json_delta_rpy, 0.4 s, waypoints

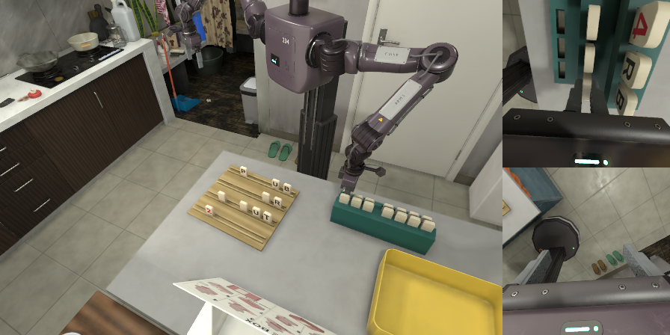R 354 -370 390, 0 0 -100, 0 -100 0, 110. L 169 463 93, 0 0 -100, 88 47 0, 11. Base. Camera 826 894 943, -36 -63 -69, -83 55 -6

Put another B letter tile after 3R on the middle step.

{"right": {"position": {"x": 0.0, "y": -0.3, "z": -0.1}, "rotation": {"roll": 0.1, "pitch": 0.0, "yaw": 0.0}}, "left": {"position": {"x": 0.0, "y": 0.0, "z": -4.0}, "rotation": {"roll": 0.1, "pitch": -0.1, "yaw": -0.2}, "grip": 0.00}, "base": {"forward": -0.3, "left": 0.2, "turn_left": 0.0}}
